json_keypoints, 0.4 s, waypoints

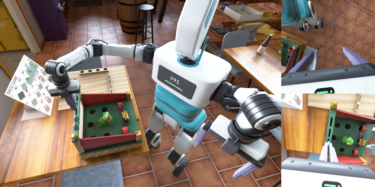R 517 -353 275, -1 0 -100, -84 54 1, 6. L 319 304 419, 0 0 -100, 0 100 0, 128. Base. Camera 647 256 939, -50 -47 -73, -70 71 2
{"right": {"points": [517.5, -353.1, 395.0, 527.4, -360.1, 274.9, 505.6, -346.3, 275.1]}, "left": {"points": [319.3, 304.0, 538.6, 319.4, 378.1, 418.7, 319.3, 230.1, 418.6]}, "base": [0.0, 0.0, 0.000]}

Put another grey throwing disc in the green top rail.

{"right": {"points": [517.8, -353.8, 385.7, 526.0, -359.2, 265.7, 509.1, -348.5, 265.7]}, "left": {"points": [319.0, 303.9, 538.7, 319.1, 377.9, 418.7, 319.1, 229.9, 418.7]}}
